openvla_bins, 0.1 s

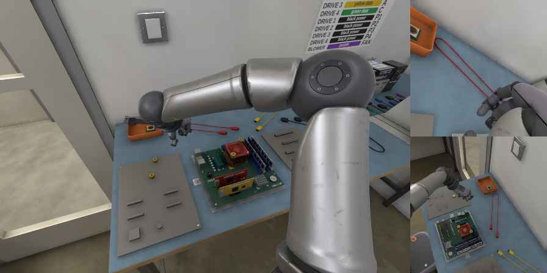R -79 9 566, 1 74 67, 34 -63 70, 13, tips 14 21 90, 14 58 92, 5 36 62, -8 34 56. Base. Head -30 42. Camera 475, 0 -74 -67

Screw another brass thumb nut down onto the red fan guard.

115 130 128 128 97 100 43 128 128 128 128 128 128 128 128 128 128 128 128 128 128 128 128 128
